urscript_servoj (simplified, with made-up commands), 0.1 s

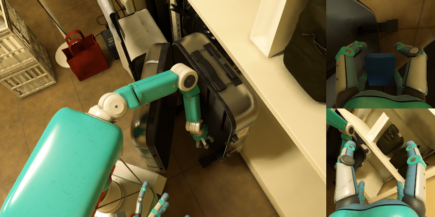R joints 68 22 -14 137 57 -71 114, 403 20 941, 32 95 -7, 95 -32 -5, 126, tips 0 -73 123, 72 0 123, 0 72 123, -72 0 123. L joints 68 66 -118 91 -145 27 -6, 398 452 307, 19 10 -98, -4 -99 -11, 85, tips 0 47 123, 47 0 123, 0 -51 123, -51 0 123. Torso joints 144. Camera 512 -45 1724, -24 38 -89, 93 34 -11
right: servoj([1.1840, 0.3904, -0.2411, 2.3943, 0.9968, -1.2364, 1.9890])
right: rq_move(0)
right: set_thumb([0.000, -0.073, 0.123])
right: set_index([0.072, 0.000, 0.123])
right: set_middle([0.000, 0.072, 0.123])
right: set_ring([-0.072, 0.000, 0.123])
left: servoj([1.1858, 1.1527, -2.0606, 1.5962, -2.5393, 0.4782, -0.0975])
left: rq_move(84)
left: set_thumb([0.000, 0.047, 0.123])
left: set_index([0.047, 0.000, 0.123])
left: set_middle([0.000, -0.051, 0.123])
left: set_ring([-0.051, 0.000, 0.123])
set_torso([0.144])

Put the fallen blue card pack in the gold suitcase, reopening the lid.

right: servoj([1.1809, 0.3904, -0.2419, 2.3948, 0.9960, -1.2348, 1.9875])
left: servoj([1.0688, 1.1496, -1.9830, 1.4618, -2.5516, 0.3207, -0.2070])
left: rq_move(114)
left: set_thumb([0.000, 0.048, 0.123])
left: set_middle([0.000, -0.010, 0.113])
left: set_ring([-0.010, 0.000, 0.113])
